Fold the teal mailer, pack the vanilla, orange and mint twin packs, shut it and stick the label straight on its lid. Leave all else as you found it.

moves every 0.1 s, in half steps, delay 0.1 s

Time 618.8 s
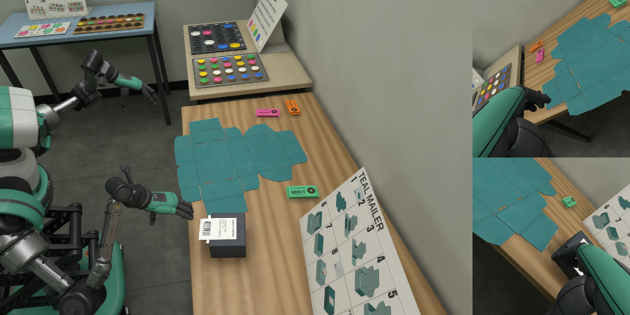C545 R441704391501600501594499533096t515488623i521606624m504606625r487607622l472604602e387717332 L399673496500600500406500467096t515512623i521394624m504394625r487393622l472396602e333682533

hold
R498494499 L498494499
R498480499e497480498 L497480498e499486494
R498464499501500498500e489460495 L497464498501500498500e494472491
R497448498e484444495 L494448498e489458488
R494444498e487442498 L494444498e493454486
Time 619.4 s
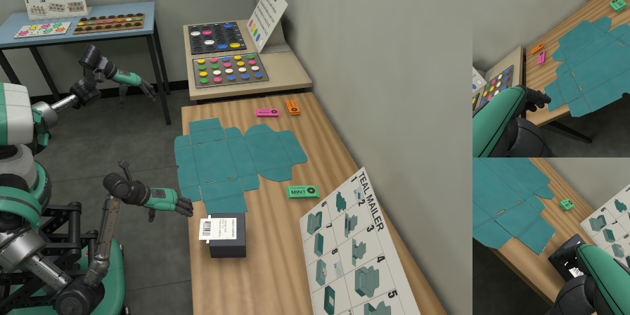C545 R441698391501600501594498534096t515488623i521606624m504606625r487607622l472604602e387713332 L399667496501600500405501467096t515512623i521394624m504394625r487393622l472396602e333679532

R497442501e490440501 L497444501e495454485
R502452501e487444498 L500452500e492456487
R502458501e483448496 L502458501e488458490
R500456500e485448497 L500456500e488456490
R498456499e485450497 L500456500e490458489
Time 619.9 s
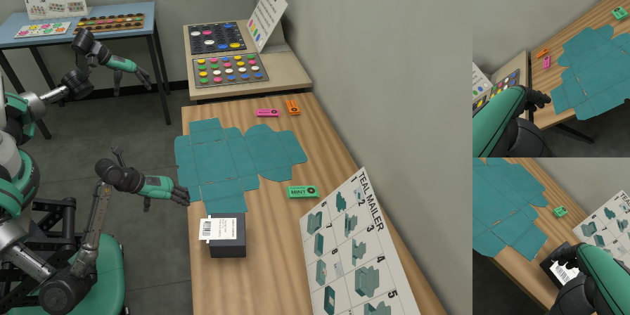C545 R440685391501600501594499534096t515488623i521606624m504606625r487607622l472604602e384698332 L398654496501600500405501467096t515512623i521394624m504394625r487393622l472396602e331667529

R500458500e485452497 L500460500e489460491
R500462500e485454497 L500462500e489462491
R500462500e486454500 L502462501e490462489
R500462500e486454500 L502462501e492462487
R502460501e487452501 L503460499e493460488
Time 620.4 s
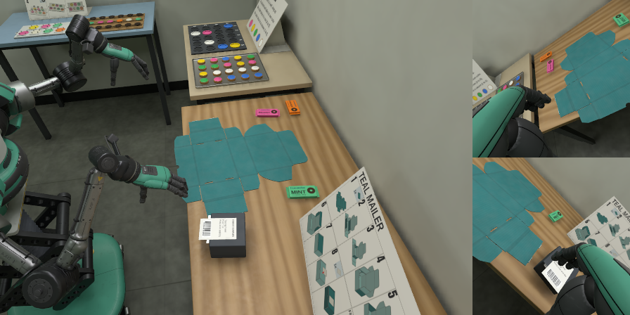C545 R440674391501600501594499534096t515488623i521606624m504606625r487607622l472604602e380685331 L399643496501600500406501467096t515512623i521394624m504394625r487393622l472396602e328657526

R502468501e486456500 L500466500e493466488
R502478501e485464497 L502478501499500502500e492476490
R502492501499500502500e491480499 Le497492491
L503502499
hold
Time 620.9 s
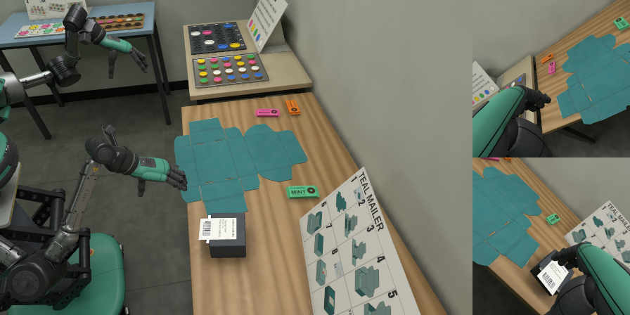C545 R441669391500600501594500534096t515488623i521606624m504606625r487607622l472604602e377675331 L399638496500600499405500467096t515512623i521394624m504394625r487393622l472396602e327649523

hold
hold
L497496501
B503504498
B509512494
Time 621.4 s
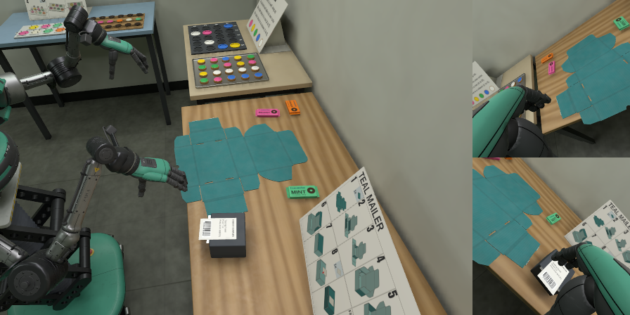C545 R441669391500600500594500534096t515488623i521606624m504606625r487607622l472604602e377675331 L399638496500600500405500467096t515512623i521394624m504394625r487393622l472396602e327650523

B517522488
B524531484
B530539480
B535544477
B538547475
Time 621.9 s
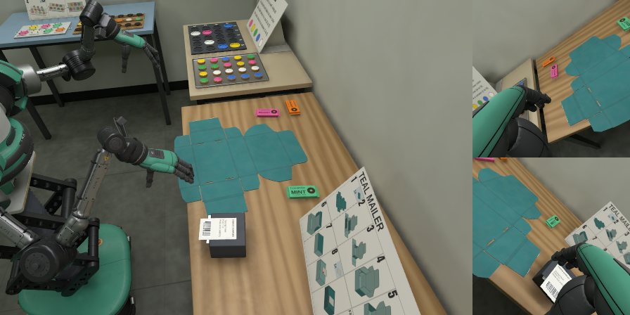C545 R445669401500600501596499529096t515488623i521606624m504606625r487607622l472604602e379675342 L409638508500600500404500472096t515512623i521394624m504394625r487393622l472396602e337650536

B539549474
B539549474
L500498500 B537547475
B534543478
B529537481
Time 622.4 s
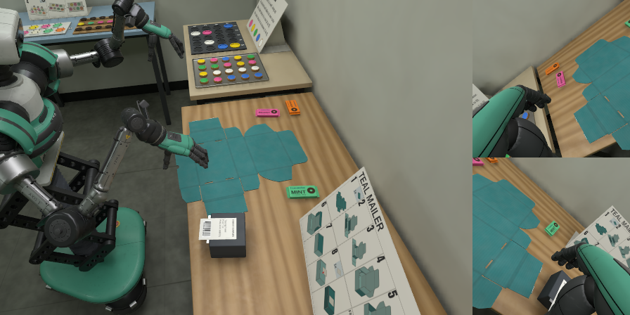C545 R455669417500600500598500520096t515488623i521606624m504606625r487607622l472604602e383675364 L429638527500600499402500481096t515512623i521394624m504394625r487393622l472396602e359650561

B522529485
B515519490
B507509495
hold
hold
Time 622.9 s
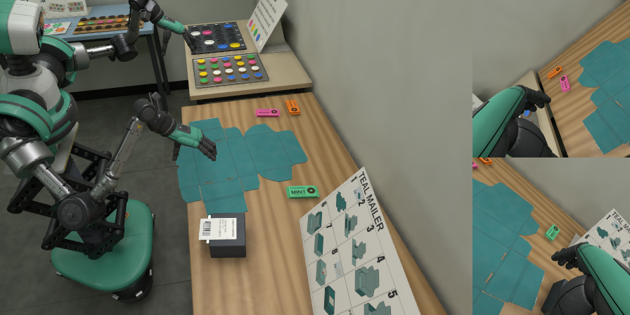C545 R460669424500600500599500516096t515488623i521606624m504606625r487607622l472604602e387675376 L438638534500600499401500485096t515512623i521394624m504394625r487393622l472396602e372650573

hold
hold
hold
hold
hold
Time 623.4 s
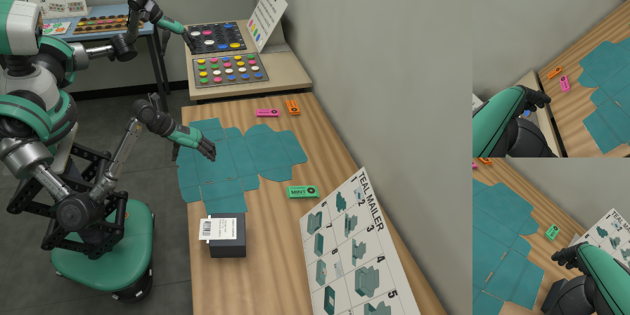C545 R460669423500600500599500516096t515488623i521606624m504606625r487607622l472604602e386675376 L438638534500600499401500485096t515512623i521394624m504394625r487393622l472396602e372650573

hold
hold
Li501500500r500516501l500505502
Li502500500m501500500r500544493l502529507
Li502500500m502500500r502562465l506558491
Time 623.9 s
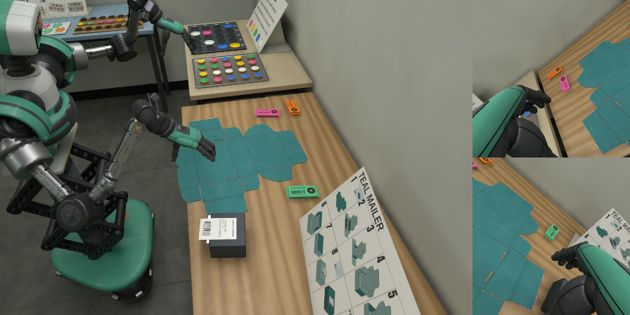C545 R460669423500600500599500516096t515488623i521606624m504606625r487607622l472604602e386675376 L438638534500600500401500485096t515512623i522395624m504394625r487404623l472400604e372650573

Lr503547448l507558463
Lr502518458l505531455
Lr501503482l501506468
hold
Lr500500498l500500496
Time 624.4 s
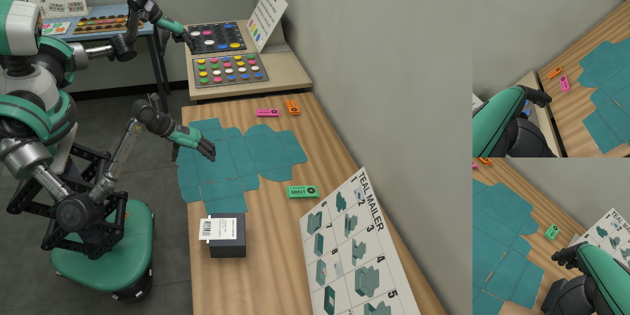C545 R459669423500600500599500516096t515488623i521606624m504606625r487607622l472604602e386675376 L438638534500600500401500485096t515512623i523394624m506394625r490460570l479461562e372650573

Lr500499496l500500498
Ri501500500m501500500r500484501l500495502 Lr500500498
Ri502500500r500456492l502471507 Lr500500498
Ri502500500m502500500r502438465l506442491
Rr503454448l507442463
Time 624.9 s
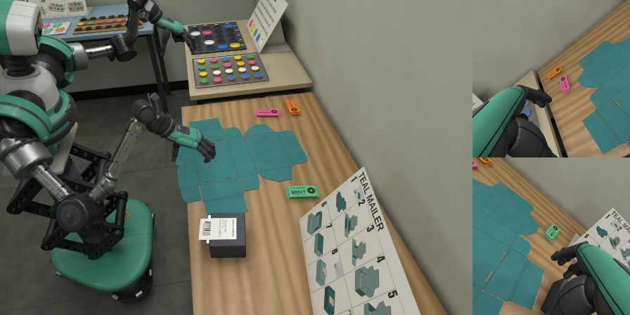C545 R459669423500600500599500516096t515488623i523605624m505606625r487573618l473584609e386675376 L438638534500600500401500485096t515512623i523394624m506394625r490460567l478461560e372650573

Rl505469455
Rl501494468
hold
R500502500t500501500i500495501m500498500r500500496l500500495 L500502500t500498500i500505501m500502500
R514518500499500502500t500507501i500490501m500493500 L513530499501500503500t500493501i500510501m500507500e487502513
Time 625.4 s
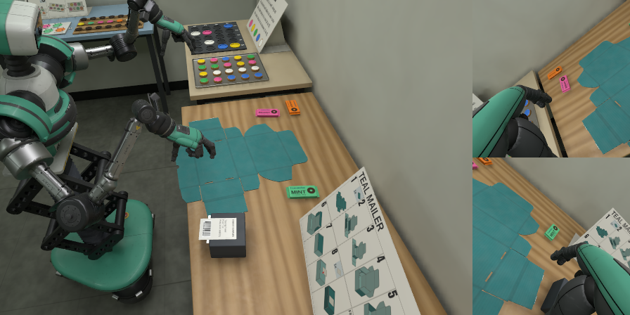C545 R459669423500600500599499516096t515488623i523605624m506606625r490540570l479539561e386675376 L438638534500600500401500485096t515512623i523395624m506394625r490460567l478461560e372650573

R531538501499498504500t500512501i501486501m500488500 L528566497499498504500t500489501i501514501m500512500e477498523
R544550502498496506500t500515501i501488500m500488500 L539590499498496506500t500486501i501512500m500512500e478508519
R547554502498496506500t500513500i500489500m500488500 L540598500498496506500t500489500i500511500m500512500e487524506
R547552502498498506500t500512500i500496500m500488500 L540596497498496506500t500490500i500504500m500512500
R543552500498498506500t500507500i500495500m500495500 L538596496498496506500t500495500i500505500m500505500
